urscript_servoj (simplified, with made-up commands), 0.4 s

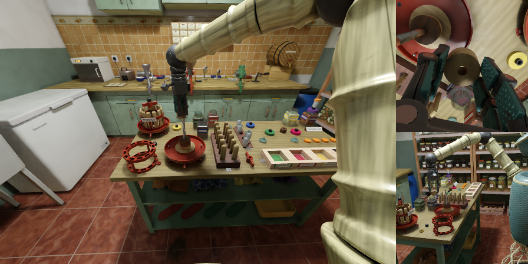R joints 146 12 39 89 -31 -71 116, 754 -26 221, 0 0 -100, 97 23 0, 45. Torso joints 400. Base. Head -9 33. Camera 138 -14 488, 83 -13 -54, -16 -99 0
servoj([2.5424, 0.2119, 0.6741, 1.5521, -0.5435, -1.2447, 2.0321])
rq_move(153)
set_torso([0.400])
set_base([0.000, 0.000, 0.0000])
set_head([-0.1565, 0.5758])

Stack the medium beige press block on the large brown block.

servoj([2.6773, 0.2597, 0.7046, 1.6559, -0.5017, -1.3064, 2.0710])
rq_move(178)
set_base([0.000, 0.000, -0.0002])
